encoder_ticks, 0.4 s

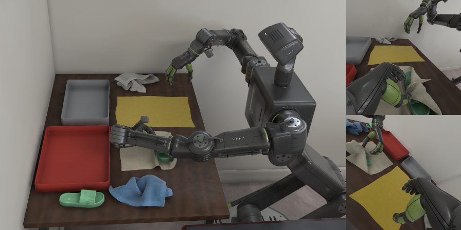R joints 88 89 -62 135 -93 78 -145, 360 -304 955, 1 0 -100, 98 22 1, 69, tips 15 5 124, 21 89 126, 4 89 125, -13 89 121, -27 92 108. L joints 79 1 -65 25 119 -103 -45, 496 -5 853, -68 -8 -73, -5 100 -6, 45, tips 15 -17 124, 21 -77 125, 4 -77 125, -13 -77 122, -28 -80 109. Torso joints 285. Base. Camera 640 1390 1935, -12 -82 -56, -99 11 6
3052,3058,1347,3584,993,2937,403,69,15,5,124,21,89,126,4,89,125,-13,89,121,-27,92,108,2944,2061,1310,2336,3397,874,1541,45,15,-17,124,21,-77,125,4,-77,125,-13,-77,122,-28,-80,109,285,0,0,2048

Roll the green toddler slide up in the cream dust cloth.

3052,3059,1347,3584,994,2937,403,70,15,5,124,21,88,126,4,89,125,-12,89,121,-27,92,108,2949,2106,1318,2442,3383,914,1570,59,15,-9,124,21,-84,125,4,-84,125,-13,-85,122,-28,-86,109,285,0,0,2048
